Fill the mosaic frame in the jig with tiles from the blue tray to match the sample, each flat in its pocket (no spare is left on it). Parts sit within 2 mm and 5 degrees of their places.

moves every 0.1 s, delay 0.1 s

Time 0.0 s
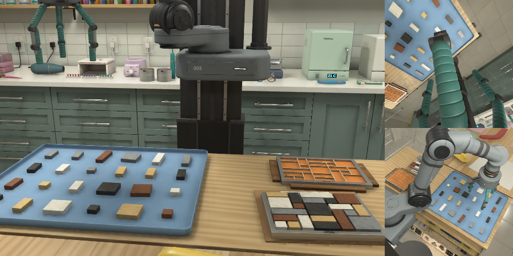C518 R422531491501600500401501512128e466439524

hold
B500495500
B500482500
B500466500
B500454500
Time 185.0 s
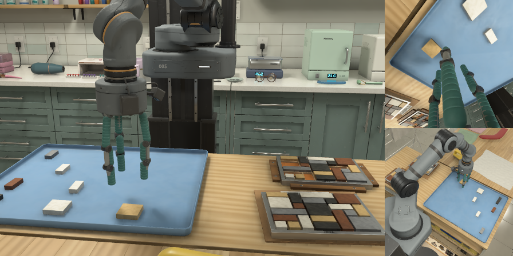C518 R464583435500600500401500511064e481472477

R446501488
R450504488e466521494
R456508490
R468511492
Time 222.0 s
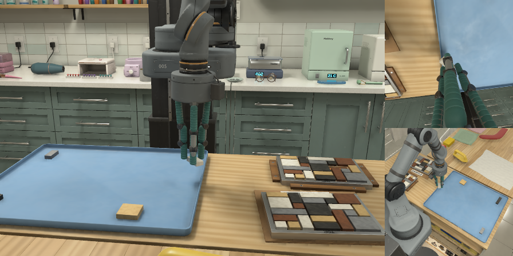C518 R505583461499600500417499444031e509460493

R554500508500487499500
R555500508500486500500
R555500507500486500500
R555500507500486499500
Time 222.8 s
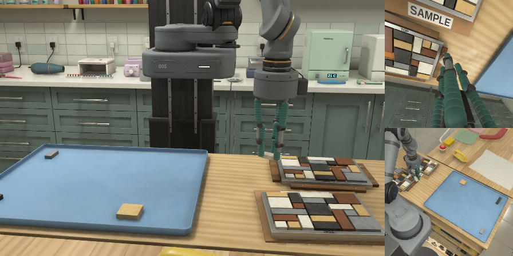C518 R556583468500600500449500414031e543462502

R554500507500486500500
R554500507500486500500
R554501507500486499500
R550503507500486499500
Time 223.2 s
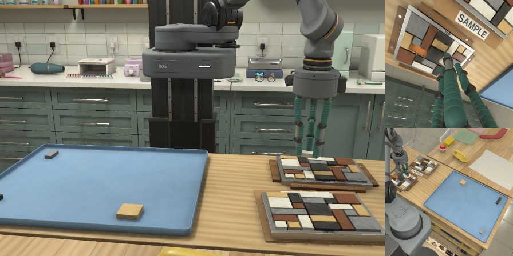C518 R576583471499600500466500406031e554465505

R544505506500487499500
R533509504500489499500
R522512502500491498500
R512512501500494498500
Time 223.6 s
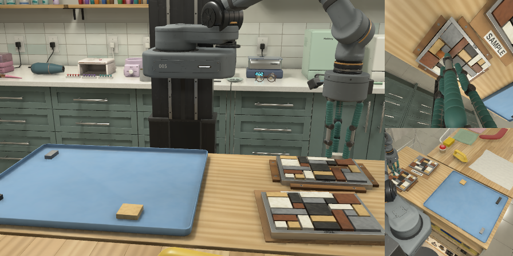C518 R593586474499600500484500401031e565472507

R504509500
R500506500
R499504500
R500502500
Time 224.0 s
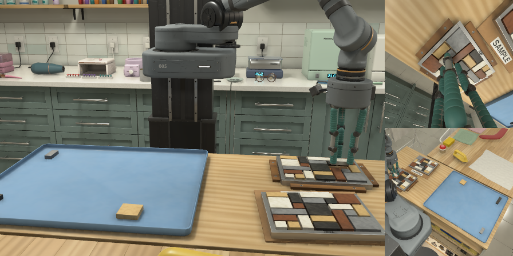C518 R595590474500600500488500401031e567475506

R500501500
hold
hold
R500502500
R500504500
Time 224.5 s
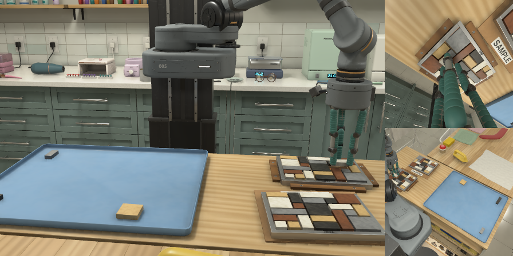C518 R595590474500600500488500401031e567476506

R500505500
R500505500
R500505500
R500504500
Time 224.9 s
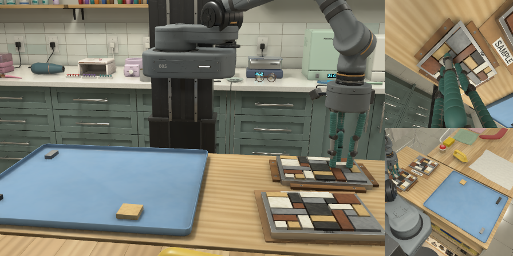C518 R595592474500600500488500401031e567477506

hold
hold
R500500500499500500510
R500500500499500501508
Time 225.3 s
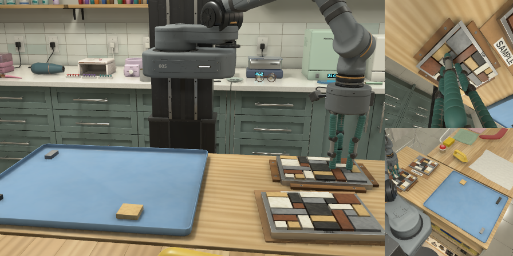C518 R595593474500600500488500401031e567478505

hold
hold
R500500500
R500493500
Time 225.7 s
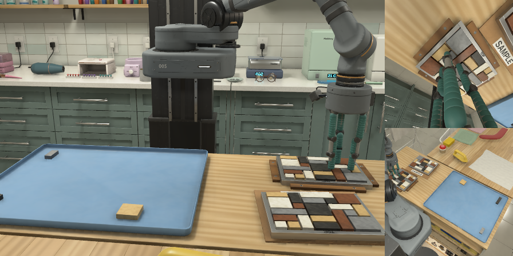C518 R595593474499600499488499401039e568478506

R500484500
R498473500
R495466500500500500540
R492464499501500500540e488479509
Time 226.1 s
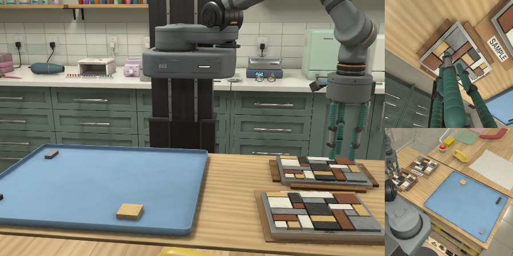C518 R595584474500600499488499401039e566473507

R489466499501500500540e487480508
R490472499500500500540
R491479499500500501540
R494487499501500501540
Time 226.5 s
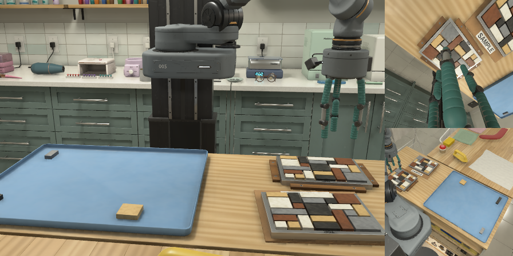C518 R591571474500600499488499401068e561463511

R497492499501500500540
R499497499500500500540
R500499500500500500538
hold
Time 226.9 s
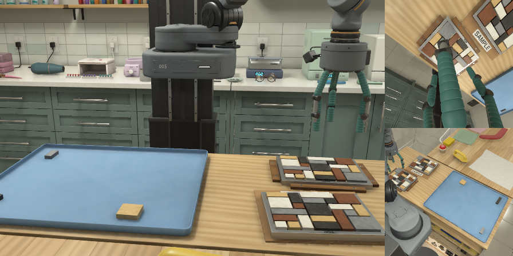C518 R589568474500600500488500401103e559461512

R500500500
hold
hold
hold
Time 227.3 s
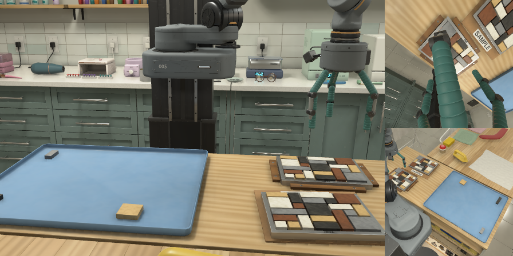C518 R589568474500600500488500401128e559461512

hold
hold
hold
hold
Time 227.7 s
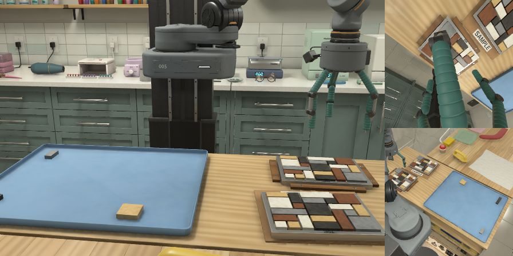C518 R589568474500600500488500401128e559461512

hold
hold
hold
hold
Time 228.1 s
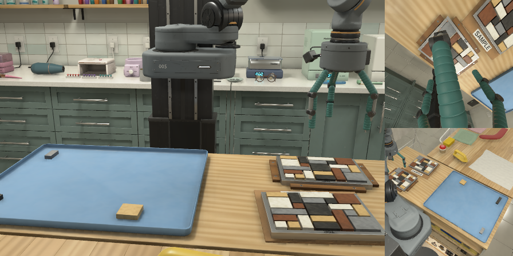C518 R589568474500600500488500401128e559461512

done
